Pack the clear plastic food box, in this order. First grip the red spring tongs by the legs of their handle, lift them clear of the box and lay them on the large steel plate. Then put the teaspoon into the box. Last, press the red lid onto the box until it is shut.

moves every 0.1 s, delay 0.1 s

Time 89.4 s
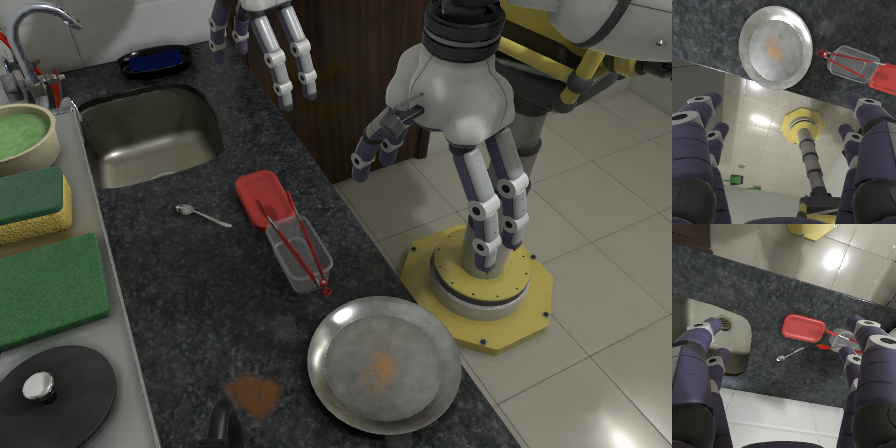C547 R461639491500600500567500425202t529383735i529616735m471616735r471384735e466565609 L534630386500600500433500574202t529617735i529383735m471383735r471617735e650568386

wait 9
L499501501500499500500t500499500i500501500m500501500r500499500
L494504504500496500500t500488500i500512500m500512500r500488500
L487508508500491500500
L478512513500485500500t500490500i500511500m500511500r500489500
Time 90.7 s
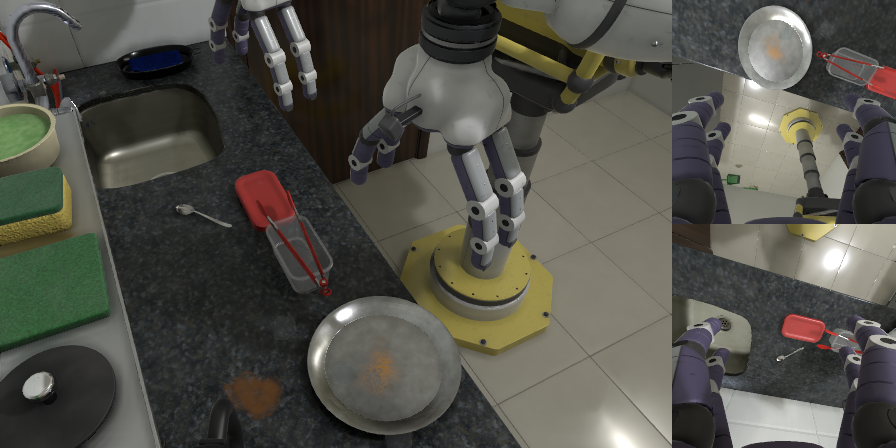C547 R461639491500600500567500425202t529383735i529616735m471616735r471384735e466565609 L531632388500600500428500570187t529607735i529394735m471394735r471607735e647568386

L472516517500481500500t500494500i500511500m500511500r500489500
L468518521500479500500t500495500i500511500m500511500r500489500
L467519521499478500500t500494500i500511500m500511500r500489500e470498515
L466520521499477501500t500493500i500511500m500511500r500489500e470497517
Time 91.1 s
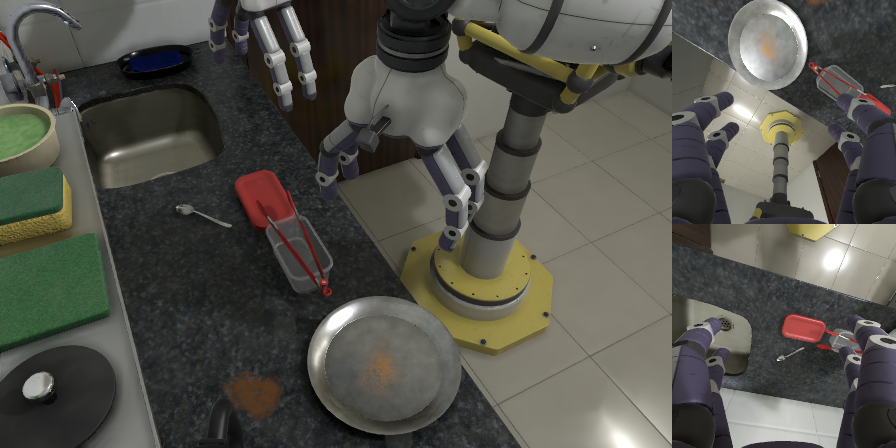C547 R461639491500600500567500425202t529383735i529616735m471616735r471384735e466565609 L519639396501600500411501545167t529599735i529406735m471406735r471594735e635568392

L466520522500477501500t500492500i500511500m500511500r500489500
L466520521500478501500t500492500i500511500m500511500r500489500
L466519521500478502500t500492500i500511500m500511500r500489500
L466519521499477502500t500492500i500511500m500511500r500489500
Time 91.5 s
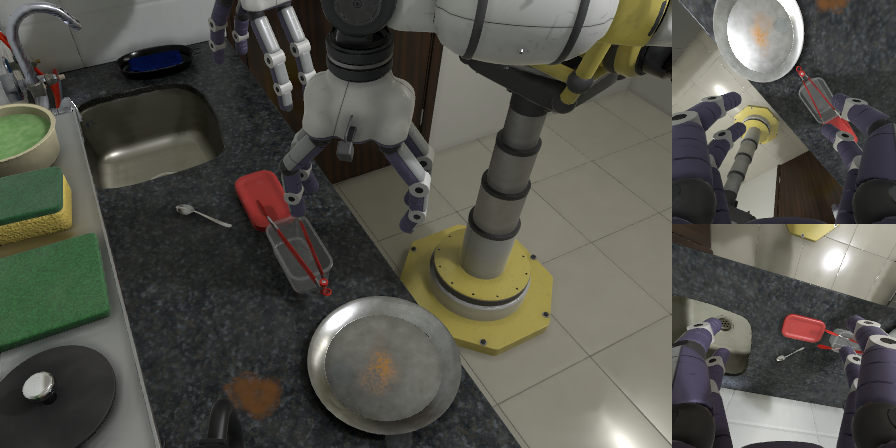C547 R461639491500600500567500425202t529383735i529616735m471616735r471384735e466565609 L504647405501600501401501512144t529589735i529419735m471419735r471581735e621569399

L466520521499477502500t500491500i500511500m500511500r500489500
L466521521500478501500t500491500i500511500m500511500r500488500
L467521520500479501500t500490500i500512500m500512500r500488500e471506521
L472523517499481501500t500490500i500512500m500512500r500488500
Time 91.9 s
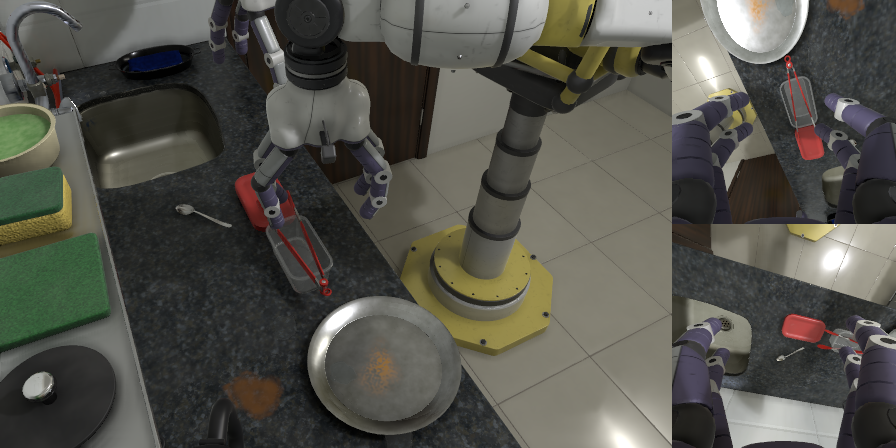C547 R461639491500600500567500425202t529383735i529616735m471616735r471384735e466565609 L490656413502600501402502479119t529577735i529433735m471433735r471567735e607572408

L475524515499484502500t500490500i500512500m500512500r500488500
L481525512499488502500t500490500i500510500m500510500r500490500
L486525508500491502500t500489500i500505500m500505500r500495500
L492522505500495502500t500488500i500504500m500504500r500497500
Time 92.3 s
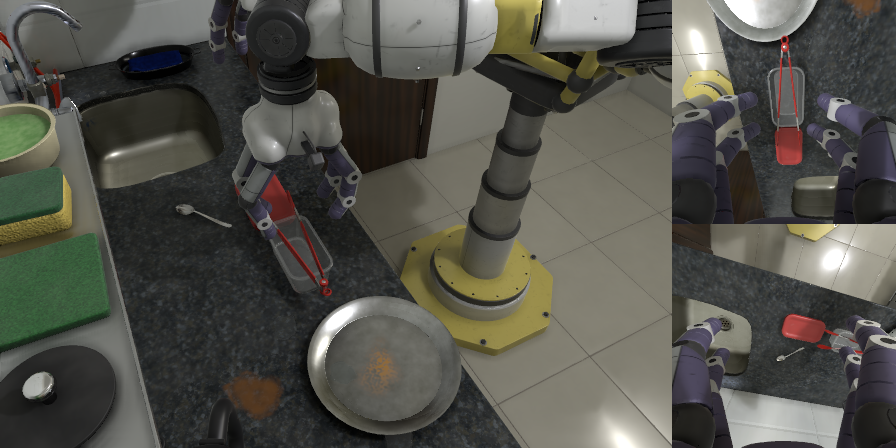C547 R461639491500600500567500425202t529383735i529616735m471616735r471384735e466565609 L482666419501600500409501459093t529564735i529445735m471445735r471555735e598577414

L496518502500498502500t500489500r500498500
L499515501500499501500t500496499i500510498m500510498r500490498
L500511500t500496500i500501500m500501500r500499500
L500506499t500498500
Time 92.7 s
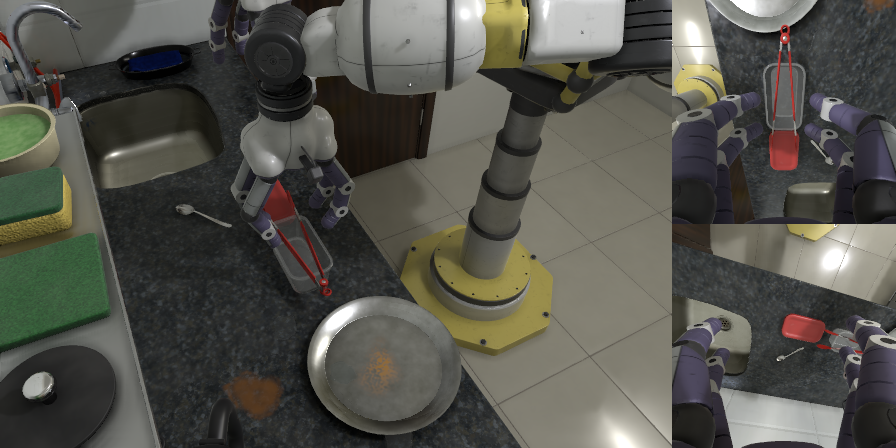C547 R461639491500600500567500425202t529383735i529616735m471616735r471384735e466565609 L480673419500600500410500457078t529555734i529451734m471451734r471549734e598579413

hold
Li500498500m500498500
hold
Lt500495500i500505500m500505500r500495500
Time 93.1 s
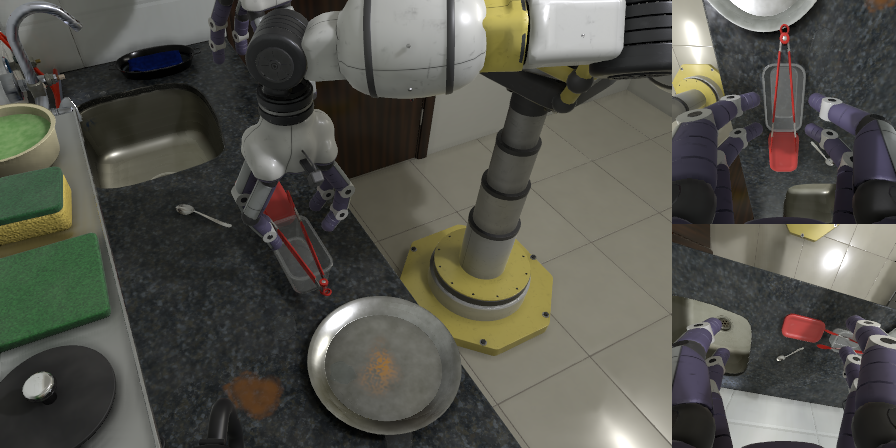C547 R461639491500600500567500425202t529383735i529616735m471616735r471384735e466565609 L481674419500600500410500457080t529553735i529448735m471448735r471552735e598579412

L500504501
L501508501t500495500i500505500m500505500r500495500
L501515501t500494500i500505500m500505500r500495500
L501518500t500499500i500502500m500502500r500498500
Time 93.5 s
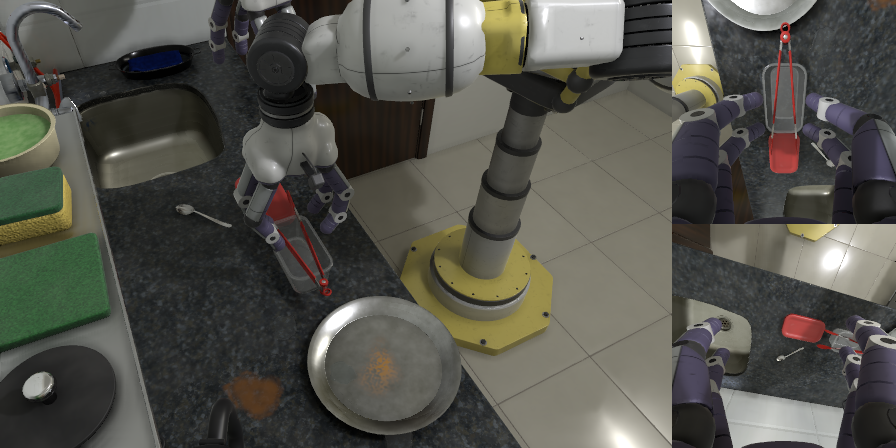C547 R461639491500600500567500425202t529383735i529616735m471616735r471384735e466565609 L481677419500600500410500457068t529547735i529453735m471453735r471547735e598580412

L500519500t500493498i500510498m500510498r500490498
L500516500t500498500i500503500m500503500r500497500
L500510500t500494499i500507499m500507499r500493499
L500506500t500501501i500498501m500498501r500502501e500499501
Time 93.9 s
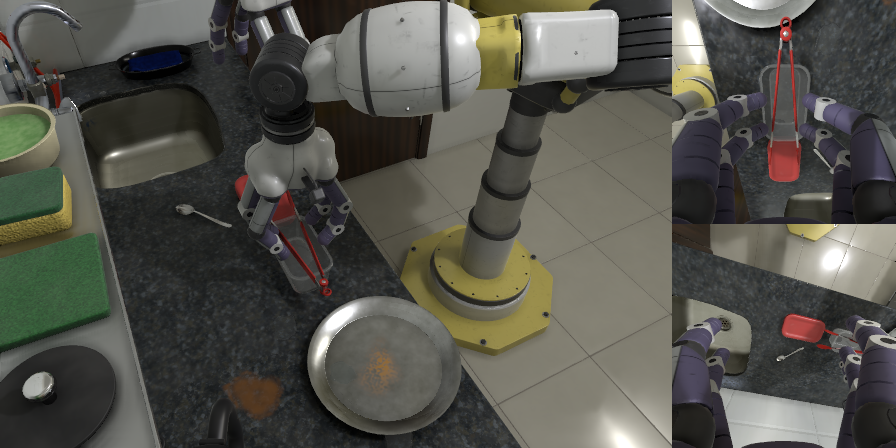C547 R461639491500600500567500425202t529383735i529616735m471616735r471384735e466565609 L481683419500600500410500457057t529542734i529459734m471459734r471541734e597583410

hold
hold
hold
hold
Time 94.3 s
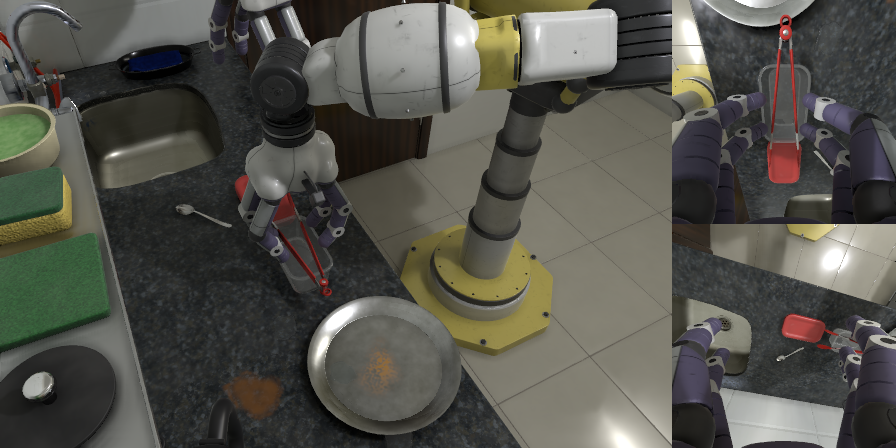C547 R461639491500600500567500425202t529383735i529616735m471616735r471384735e466565609 L481684419500600500410500457059t529543735i529458735m471458735r471542735e597583411

Lt500494500i500506500m500506500r500494500
Lt500488500i500512500m500512500r500488500
Lt500488500i500512500m500512500r500488500
Lt500499499i500502499m500502499r500497499
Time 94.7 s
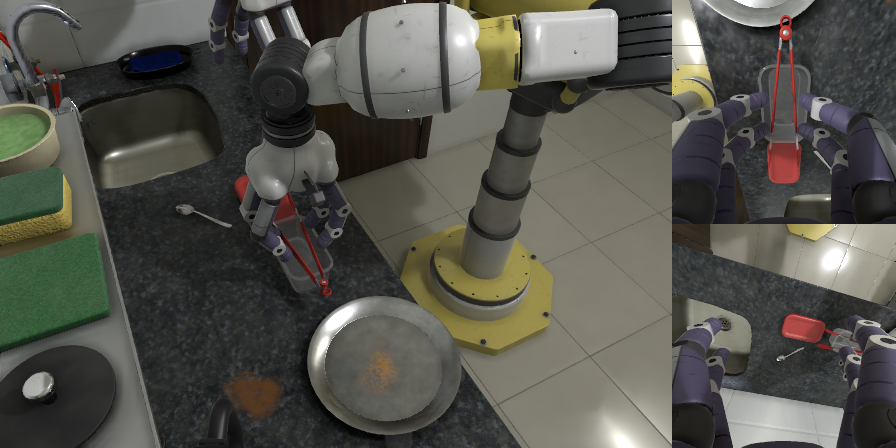C547 R461639491500600500567500425202t529383735i529616735m471616735r471384735e466565609 L481684419500600500410500457039t529532735i529467735m471465735r471536735e597583411

Lt500497497i500508496m500510495r500489495
Lt500490495i500517493m500520492r500479492
Lt500483493i500525490m500528489r500472489
Lt500486495i500520492m500523491r500476491
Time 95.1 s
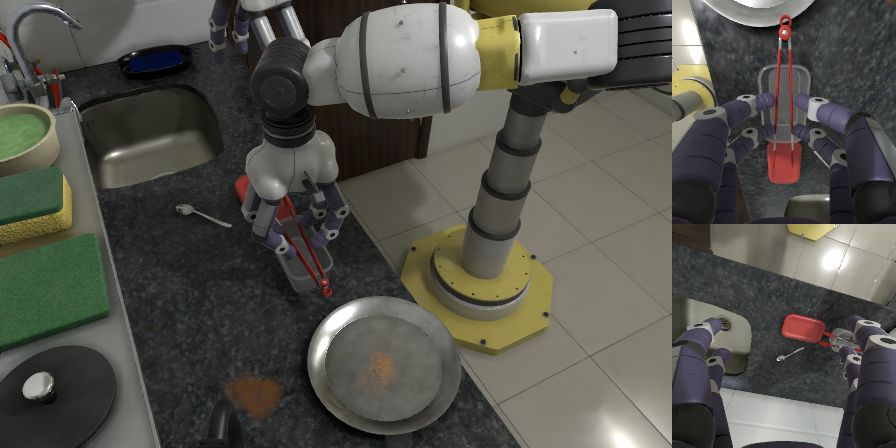C547 R461639491500600500567500425202t529383735i529616735m471616735r471384735e466565609 L481684419500600500410500457014t529523730i529482728m471480729r471521729e597583411

Lt500488497i500515495m500518494r500482494
Lt500495501i500506500m500508500r500491499
Lt500500502i500501502m500502502r500496501
L500504500t500505503i500495503m500496503r500502502
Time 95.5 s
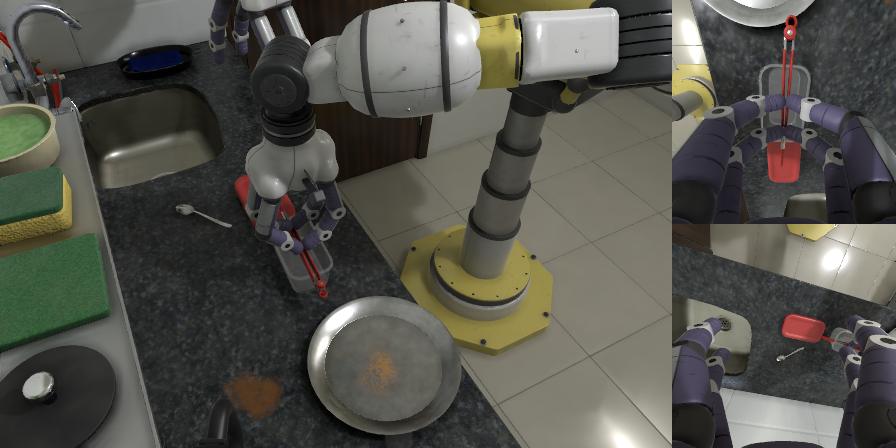C547 R461639491500600500567500425202t529383735i529616735m471616735r471384735e466565609 L481683419500600500410500457000t529515729i529491727m471489727r471512728e597582411

L500507500t500508503i500491504m500492503r500507503
L501508500t500504504i500492505m500493505r500506504
L501508500t500502503i500494504m500494504r500506504
Lt500500501i500497502m500498502r500502502
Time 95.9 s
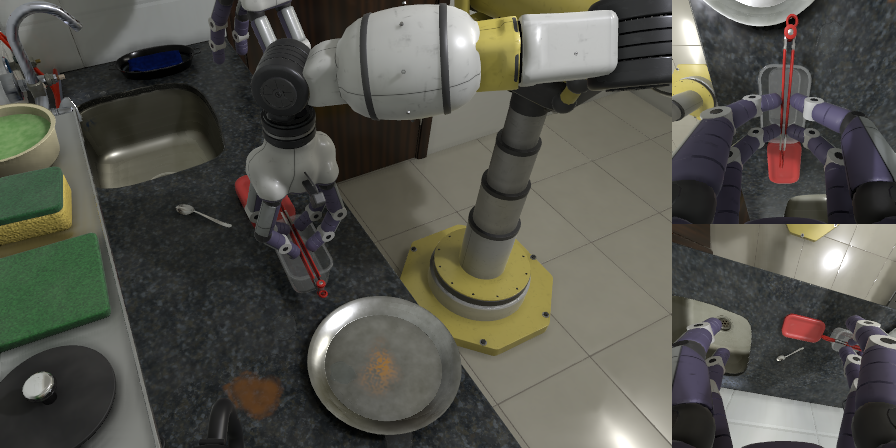C547 R461639491500600500567500425202t529383735i529616735m471616735r471384735e466565609 L481685419500600500410500457015t529522733i529481732m471480733r471520732e597583410

Lt500501500i500497501m500499500r500501500
Lt500502500i500496501m500499500r500501500
L500501500m500499500r500501500
Li500501500m500504499r500496499
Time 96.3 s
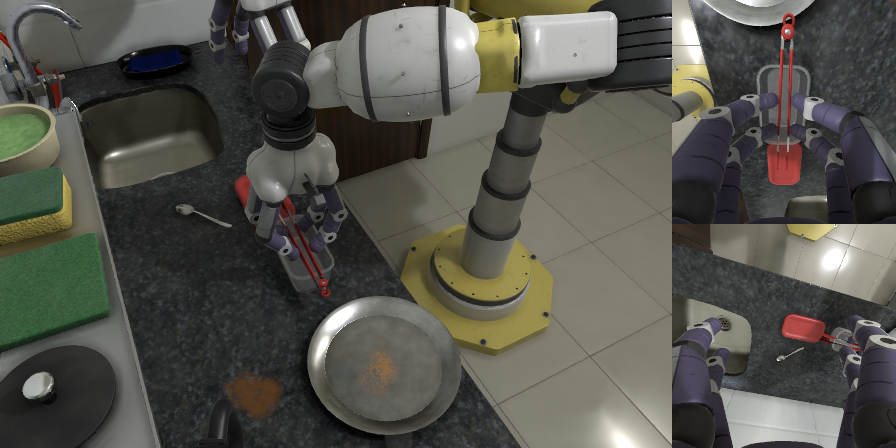C547 R461639491500600500567500425202t529383735i529616735m471616735r471384735e466565609 L481685419500600500410500457021t529524734i529478733m471476733r471523733e597583410

Lt500493498i500510497m500511497r500489497
Lt500492497i500511496m500513496r500488496
Lt500492497i500511496m500512496r500488496
L499498500t500493498i500509497m500510497r500490497
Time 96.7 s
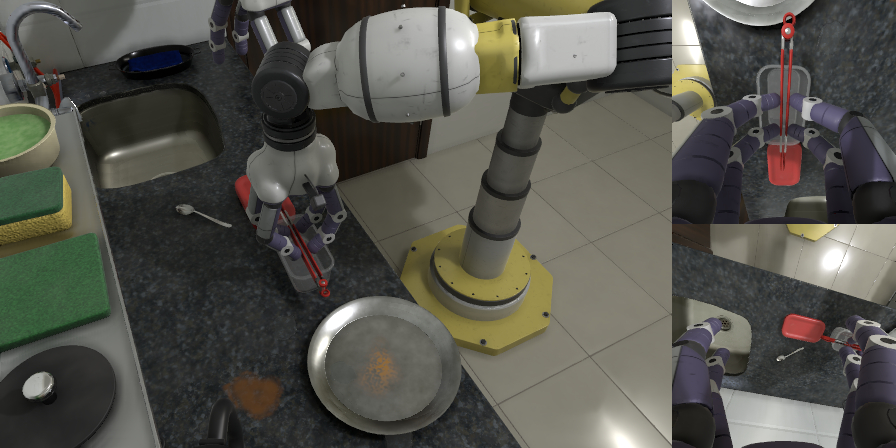C547 R461639491500600500567500425202t529383735i529616735m471616735r471384735e466565609 L481686419500600500410500457009t529519732i529484731m471484732r471517731e597584410

L500493500t500493498i500509497r500491497
L500487500t500493498i500510497m500509497r500490497
L500480500t500492497i500511496m500510496r500489496
L500475500i500512495m500511495
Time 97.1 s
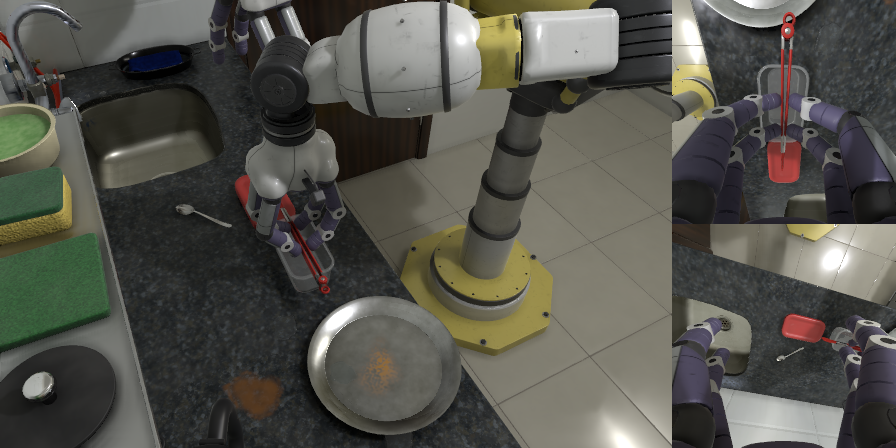C547 R461639491500600500567500425202t529383735i529616735m471616735r471384735e466565609 L481681419500600500410500457008t529518732i529484732m471484732r471516732e598582411

L502473498t500491497i500513495m500512495r500488495
L504476495t500490496i500514494m500513494r500487494
L503485494i500515494m500514494r500486494
L501495497t500489495i500516493m500515493r500485493
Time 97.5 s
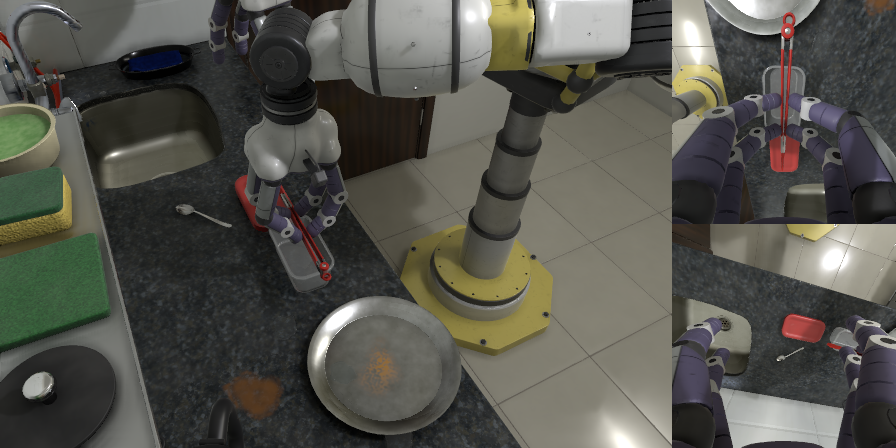C547 R461639491500600500567500425202t529383735i529616735m471616735r471384735e466565609 L482672418500600500410500457007t529517732i529484732m471484732r471515732e600578411

Lt500488495i500517492m500516493r500484493
hold
L502499499t500487494i500519491m500518492r500482492
L509499488
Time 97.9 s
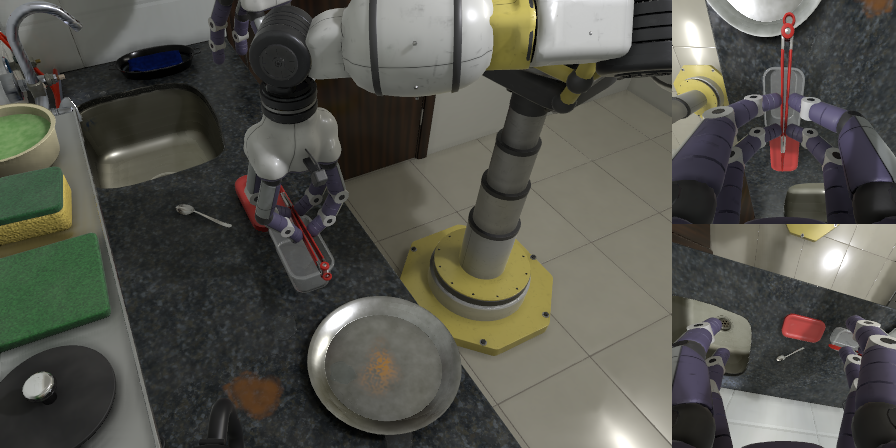C547 R461639491500600500567500425202t529383735i529616735m471616735r471384735e466565609 L482672418500600500410500457007t529517732i529485732m471485731r471515732e600578411

L517499475t500486493i500521490m500520491r500480491
L527499459e527496476
L534499451t500484493i500523489m500522490r500478490e534496472
L537498446e537498470
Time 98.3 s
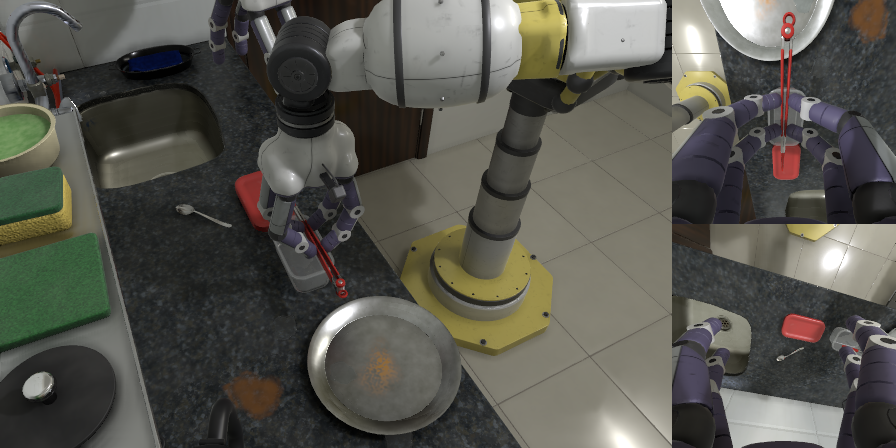C547 R461639491500600500567500425202t529383735i529616735m471616735r471384735e466565609 L492672403500600499410500457007t529517732i529485731m471485731r471515731e610577403

L538498444t500483493i500524489m500523489r500477489e537500472
L538498445
L537500446
L536505447
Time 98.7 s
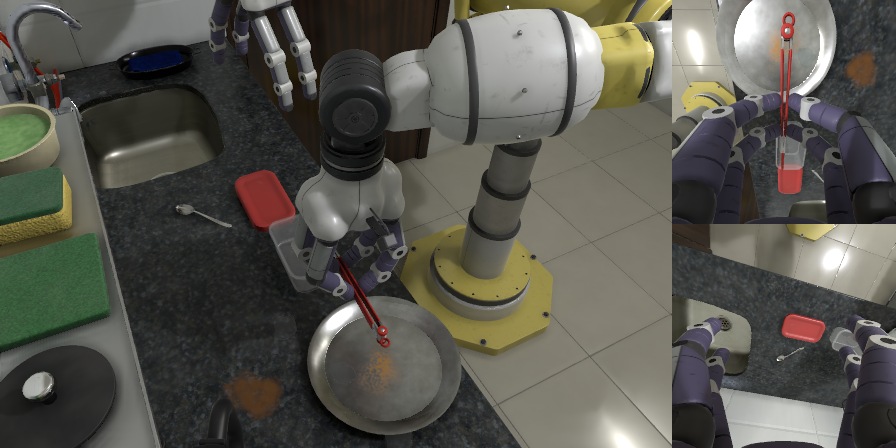C547 R461639491500600500567500425202t529383735i529616735m471616735r471384735e466565609 L508671380499600500410499457006t529517732i529485731m471485731r471515731e626577391

L533514451
L525528464e518511485
L515538478
L506538492
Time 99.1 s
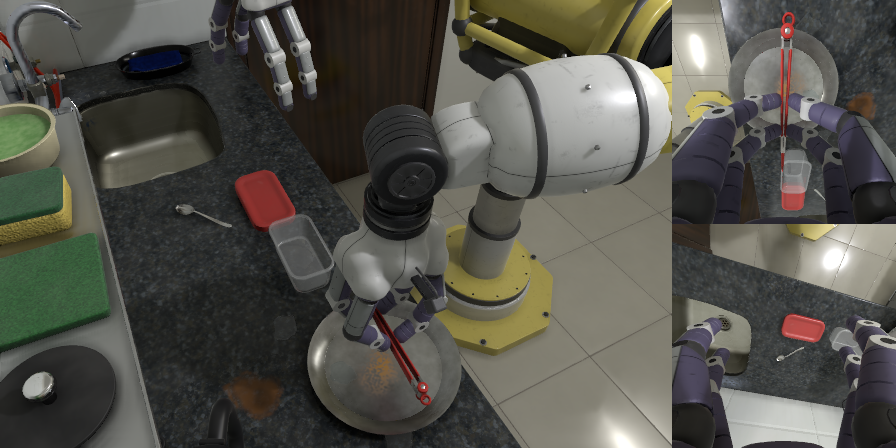C547 R461639491500600500567500425202t529383735i529616735m471616735r471384735e466565609 L519681364499600501410500457006t529517732i529485731m471485731r471515731e635583383

L501533498
L500525501
L500517501
L500508500
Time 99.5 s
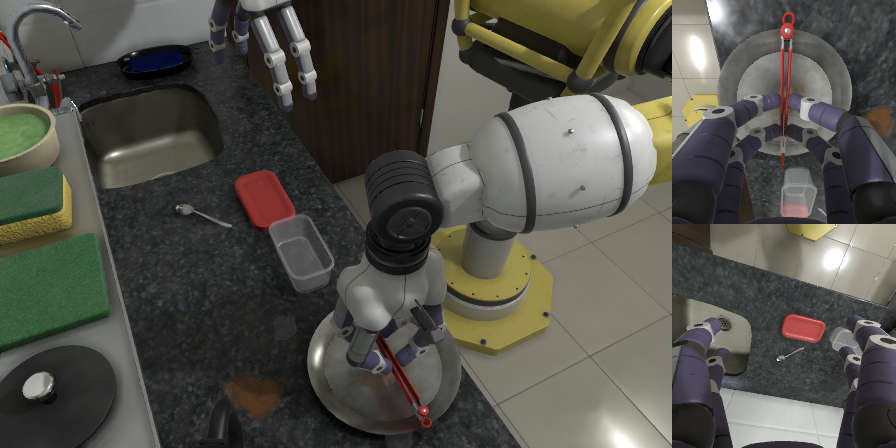C547 R461639491500600500567500425202t529383735i529616735m471616735r471384735e466565609 L519693364500600500410500457006t529517732i529485731m471485731r471515731e634587382

hold
hold
hold
Lt500487495i500519492m500518493r500482493
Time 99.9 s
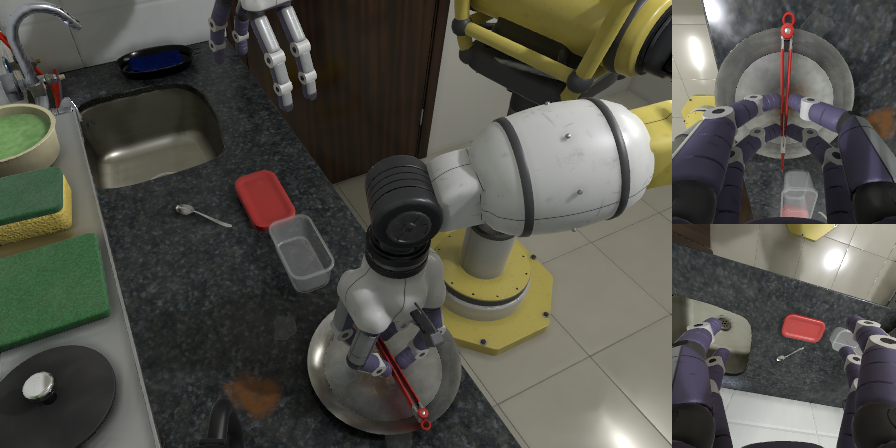C547 R461639491500600500567500425202t529383735i529616735m471616735r471384735e466565609 L519694364500600500410500457006t529517732i529485731m471485731r471515731e634588382

Lt500496499i500507498m500506498r500494498
Lt500501500i500499500m500499500r500501500
Lt500503500i500497500m500497500r500503500
Lt500505500i500495500m500495500r500505500
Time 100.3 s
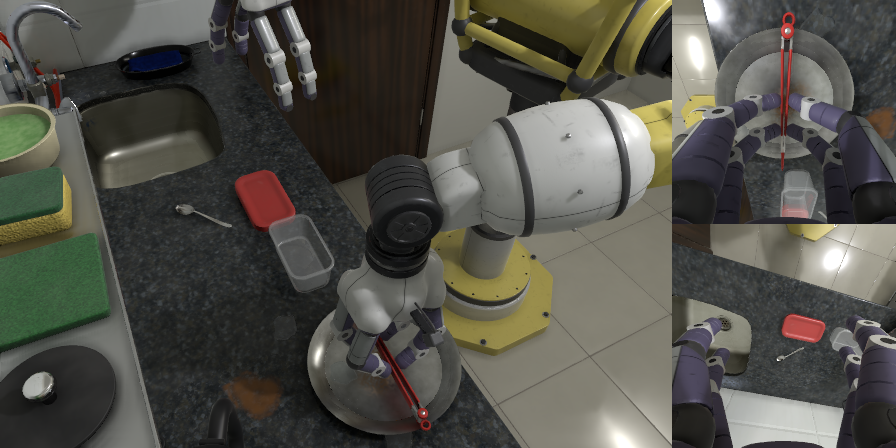C547 R461639491500600500567500425202t529383735i529616735m471616735r471384735e466565609 L519693364500600500410500457012t529519733i529482732m471482732r471518732e634588382

Lt500519501i500480501m500481501r500520501
Lt500530501i500464501m500466501r500535501
Lt500529500i500469501m500465500r500537500
Lt500514500i500484501m500472499r500529499
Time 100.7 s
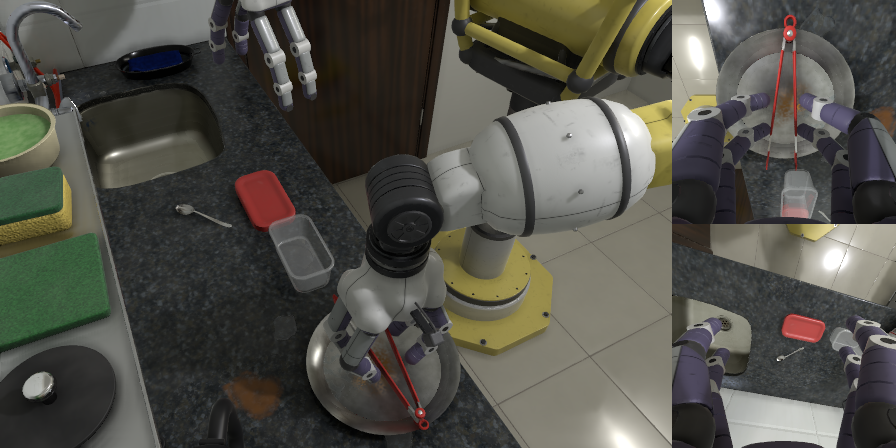C547 R461639491500600500567500425202t529383735i529616735m471616735r471384735e466565609 L519693364500600500410500457071t529548734i529452734m471450734r471550734e634588382

Lt500502500i500498500m500495500r500505500
Li500502501m500507501r500493501
Lr500489501
Lm500506501
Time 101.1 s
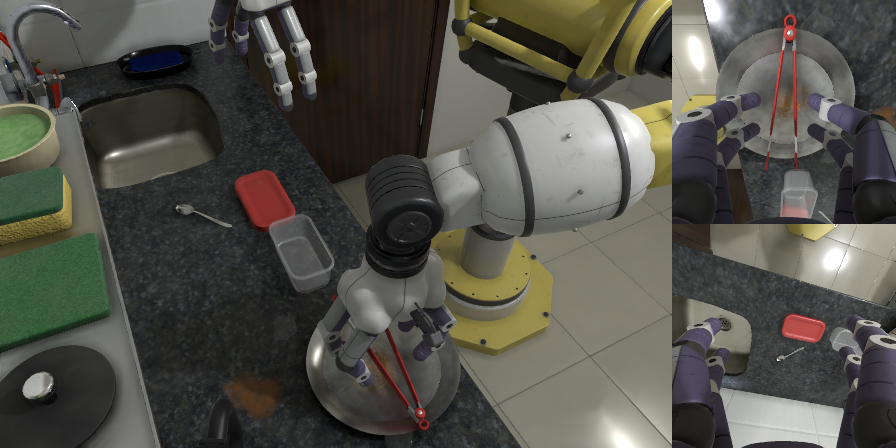C547 R461639491500600500567500425202t529383735i529616735m471616735r471384735e466565609 L519693364500600500410500457076t529551734i529449734m471447734r471553734e634588382

Lm500503500
L500498500
L500488500
L500476500
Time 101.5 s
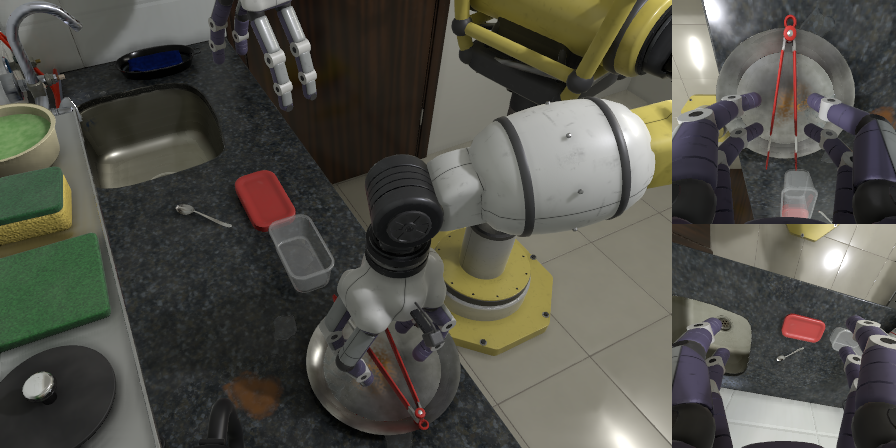C547 R461639491500600500567500425202t529383735i529616735m471616735r471384735e466565609 L519692364500600500410500457075t529550734i529450735m471449734r471551734e634587382

L500465500e502484506
L500464500e501483507
L499474500
hold
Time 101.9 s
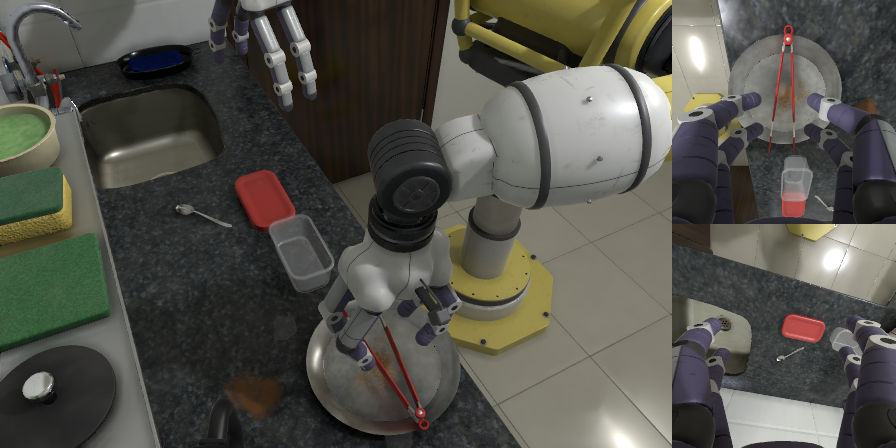C547 R461639492500600500567500425202t529383735i529616735m471616735r471384735e466565609 L519678364499600500410499457075t529550734i529450735m471449734r471551734e635581384

hold
L500502500
R499500501500499500500t500506500i500494500m500494500r500506500 L499498502t500507500i500493500m500494500r500506500
R494502504500493500500t500512500i500488500m500488500r500512500 L496490508t500518500i500481500m500482500r500518500
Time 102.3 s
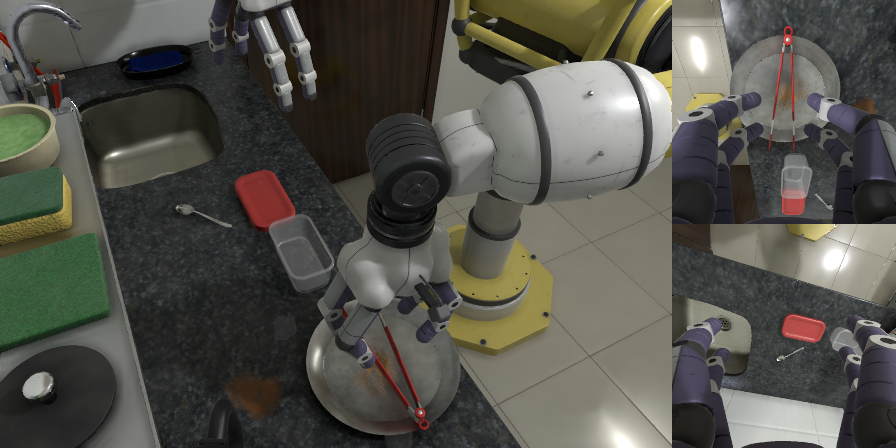C547 R461639491500600500567500426202t529385735i529615735m471615735r471385735e466565609 L519678364500600500410500457077t529552734i529449735m471449734r471551734e635581384

R488505507500486500500t500511500i500489500m500489500r500511500 L490483516t500529500i500471500m500471500r500529500
R480509511500479500500t500509500i500489500m500489500r500511500 L481478531
R476511514500473500500t500506500i500489500m500489500r500511500 L474480543t500512500r500514500
R474512515500471500500t500505500i500489500m500489500r500511500 L471490549e472490521
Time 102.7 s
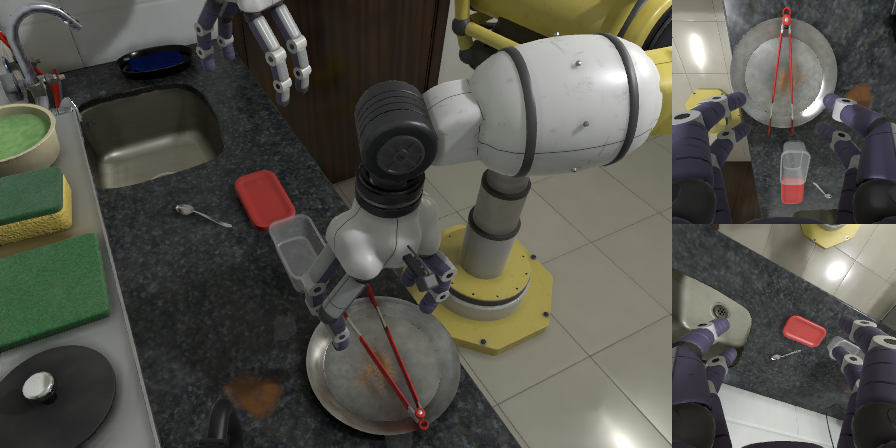C547 R454642495500600500586500449175t529399735i529599735m471599735r471401735e462571612 L512670375499600500410500457133t529580734i529421735m471421735r471579734e630577389

R473512515500471500500t500506499i500489499m500489499r500510499 L469498552e470493523
R473511515500471500500t500507500i500489500m500489500r500511500 L468502553e469496523
R473511516500470501500t500508500i500489500m500489500r500511500 L468501553
R473511516500470501500t500508500i500488500m500488500r500512500 L469501552
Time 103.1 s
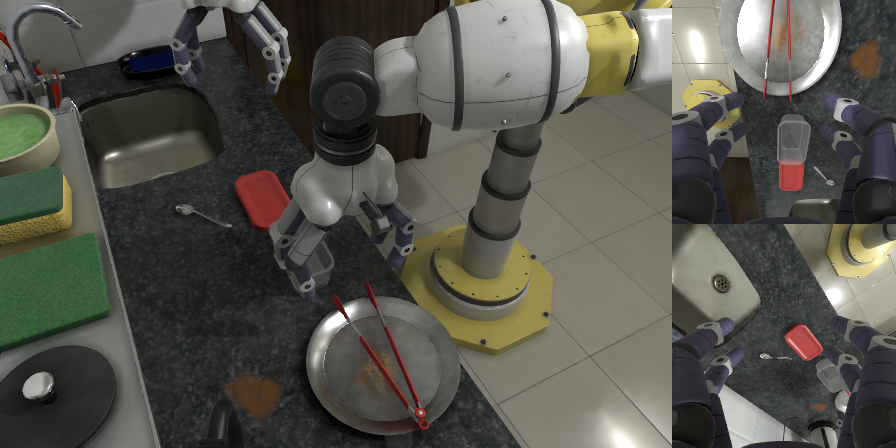C547 R443647502501600500600499491153t529407735i529586735m471586735r471414735e458578618 L499670397500600499410500457134t529580734i529420735m471420734r471580735e616575399

R474512515500471501500t500509500i500488500m500488500r500512500 L470502553
R473512515500470501500t500509500i500488500m500488500r500512500e494512512 L468503553
R473513516500470501500t500509500i500488500m500488500r500512500 L468502554501499501500
R474511515500471501500t500509500i500488500m500488500r500512500 L469501552e469501531
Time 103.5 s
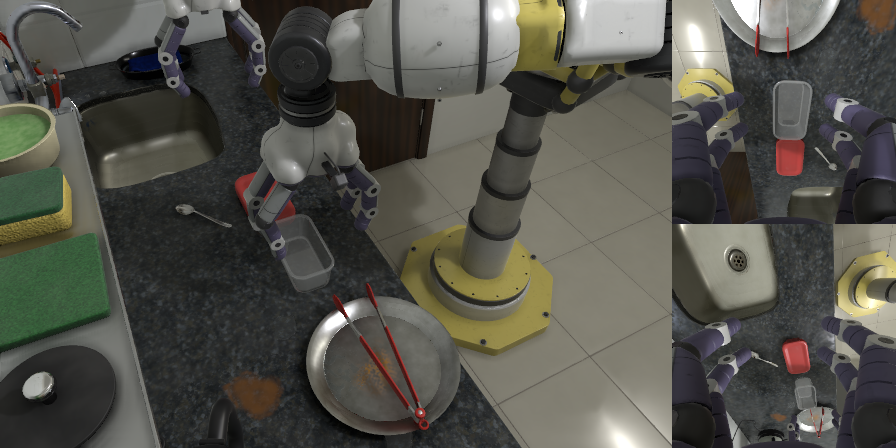C547 R431652508501600500593499536127t529418735i529571735m471571735r471429735e455585623 L486671419501600500410501456134t529580734i529420735m471420734r471580735e603576410

R474511515500471501500t500510500i500488500m500488500r500512500 L469501552e469502533
R473512515500471502500t500510500i500488500m500488500r500512500 L468501553e469504535
R474511515500472501500t500510500i500488500m500488500r500512500 L468502553
R477510513500475501500t500511500i500488499m500488499r500512499 L470505551
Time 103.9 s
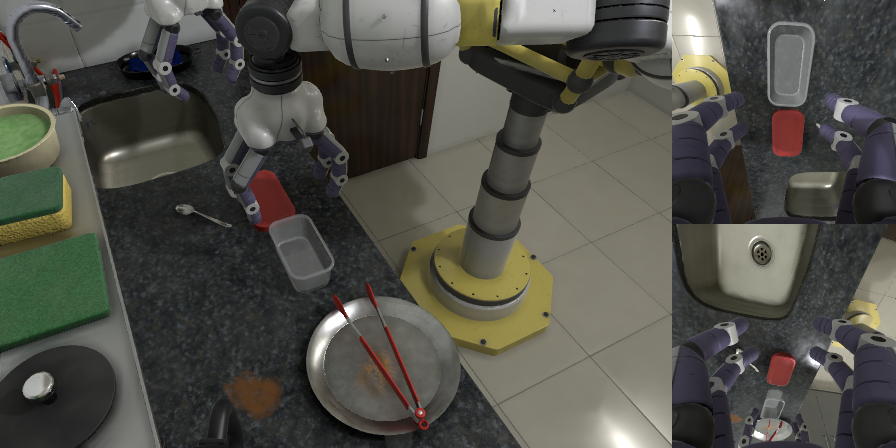C547 R420657515501600500570499572100t529431735i529557735m471557735r471443735e452591626 L473671441501600500410501456134t529580734i529420735m471420734r471580735e589578425

R480508511499478501500t500512500i500488491m500488491r500512491 L472509548500500501500
R484507509500482502500t500512500i500488485m500488485r500512485 L476515540
R487506508500485502500t500512500i500487478m500487478r500513478 L480519533
R491504505500489501500t500512493i500489484m500489484r500511484 L486522522
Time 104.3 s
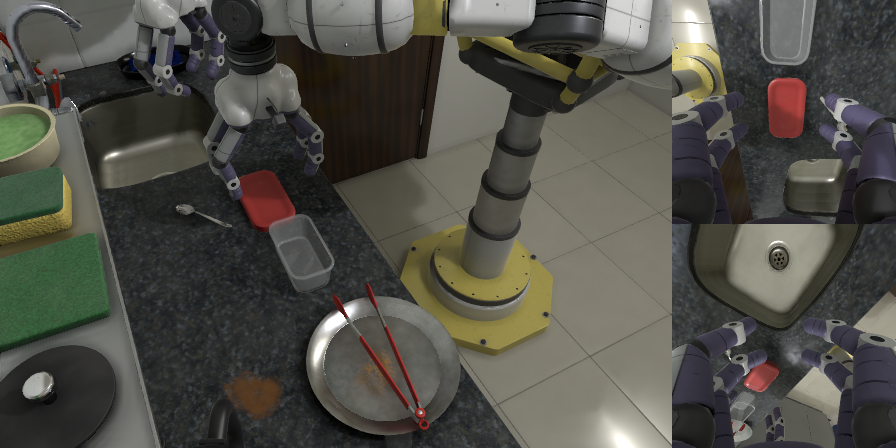C547 R413660519501600500546499589068t529446735i529539719m471539719r471461719e451594628 L463677459501600500410501456134t529580734i529420735m471420734r471580735e577585439

R493503504500492501500t500512486i500497491m500497491r500503491 L491522515
R496502502500496501500t500511482i500498498m500498498r500502498 L495519509
Rt500512483i500499500m500499500r500501500 L497514504
Rt500509496i500496499m500496499r500504499 L498507501
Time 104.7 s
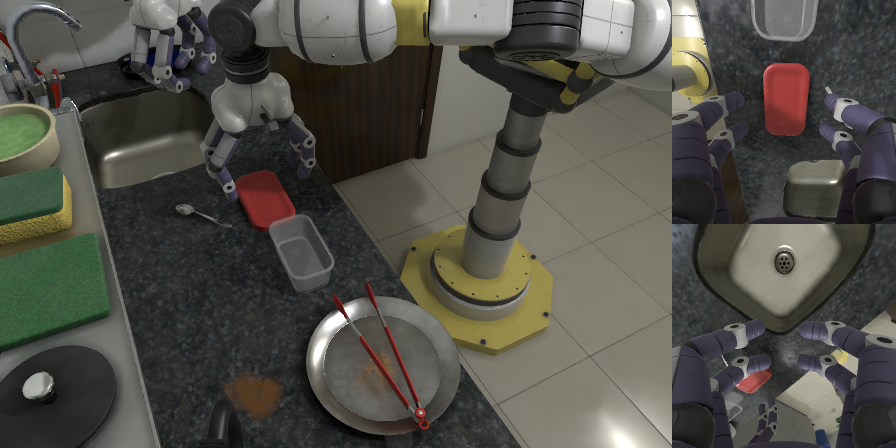C547 R411661520500600500539500592046t529463716i529534711m471534711r471466711e451595629 L460685464501600500410501456134t529580734i529420735m471420734r471580735e574589442

Rt500503504i500489496m500489496r500511496
Rt500498503i500499500m500499500r500501500 L500500500
Rt500503493i500500501m500500501r500500501
Rt500502492i500506502m500506502r500495502
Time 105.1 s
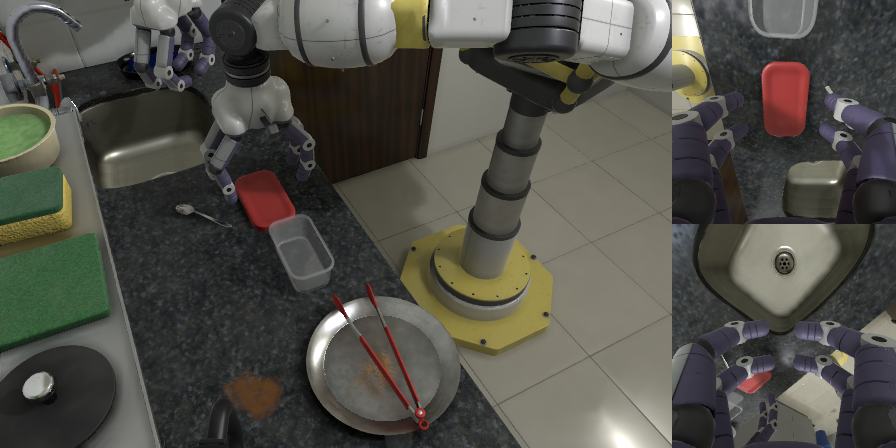C547 R411661520500600500539500592038t529466716i529529710m471530710r471470710e451595629 L459685464500600500410500456134t529580734i529420735m471420734r471580735e574589441

Rm500503501r500497501 L500503500501500501500t500492500i500509500m500510500r500490500
L500508499503500501500i500511500m500511500r500489500
L500515498504500502500t500494500m500505500r500495500
L500522499504500502500t500499500m500504500r500496500
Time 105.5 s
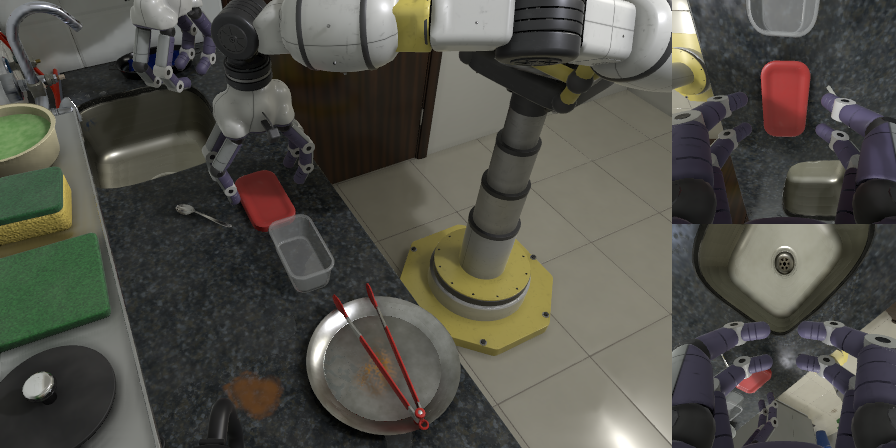C547 R411661520500600500539500592040t529468711i529533710m471532711r471468711e451595629 L459688464499600503410500456118t529573734i529430735m471429734r471571735e575591438

L501524500e502508490
L500520500t500499500e500506496
L500516500t500499500i500502500e499506498
L500512500t500494500i500508500m500508500r500492500e499506498
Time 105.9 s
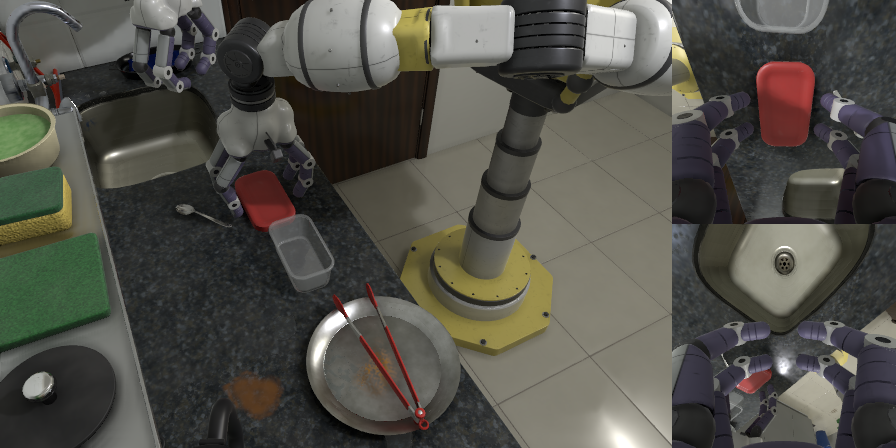C547 R411661520500600500539500592040t529468711i529533710m471532711r471468711e451595629 L459697464498600505410500456116t529572734i529431735m471431734r471569735e575594436

L500508500t500499500i500501500m500502500r500499500e501503498
Lt500497500i500498500m500499500e501500499
hold
Lt500499500
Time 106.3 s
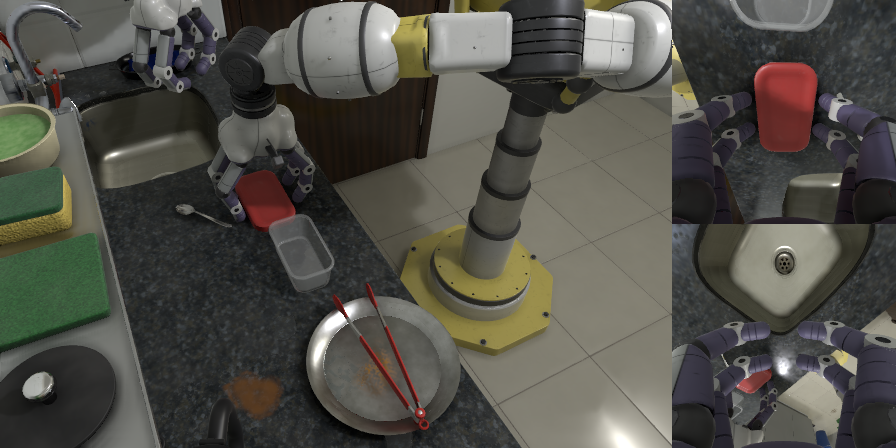C547 R411661520500600500539500592040t529468711i529533710m471532711r471468711e451595629 L459699464497600505410500456111t529569734i529432735m471432734r471568735e575595435

hold
Lt500495500i500505500m500505500r500495500
hold
Lt500495500m500505500r500495500
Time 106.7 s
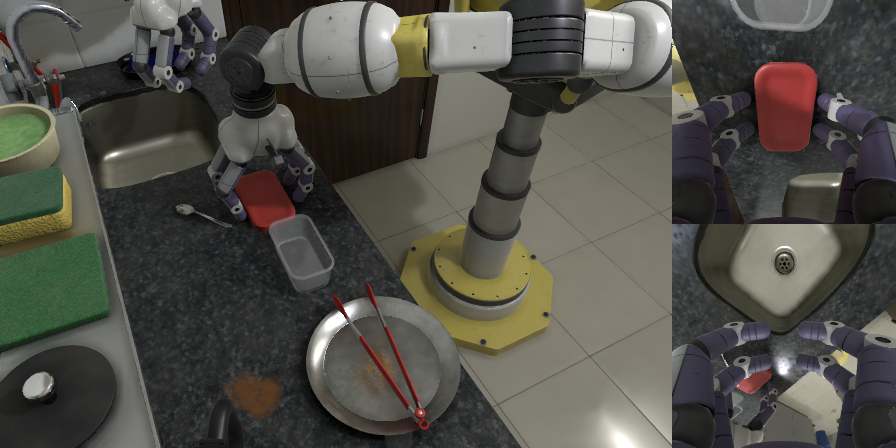C547 R411661520500600500539500592040t529468711i529533710m471532711r471468711e451595629 L459699464497600505410500456105t529565734i529435735m471435734r471565735e575595435

Lt500495500i500505500m500505500r500495500
Lt500495500i500505500m500505500r500495500
Lt500495500i500505500m500505500r500495500
Lt500495500i500505500m500505500r500495500
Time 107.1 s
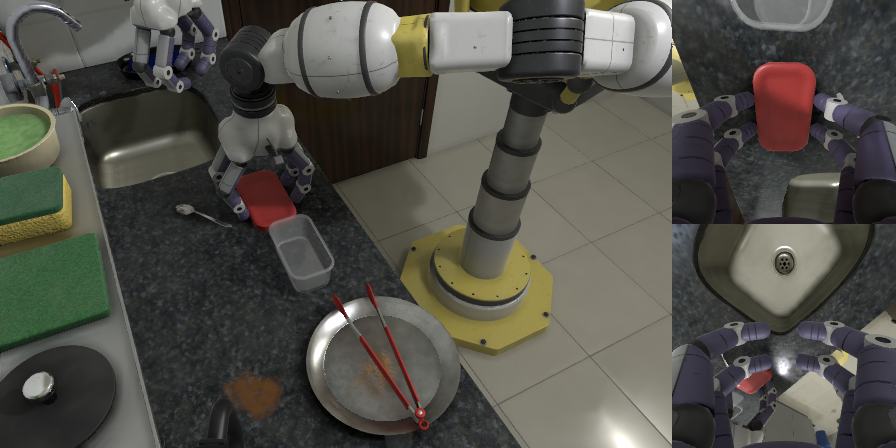C547 R411661520500600500539500592040t529468711i529533710m471532711r471468711e451595629 L459699464497600505410500456095t529560734i529439735m471439735r471560735e575595435

Lt500494499i500510499m500509499r500491499
Lt500485497i500523496m500523496r500478496
Lt500476495i500535492m500535492r500465492
L500496500t500476495i500536492m500536492r500465492
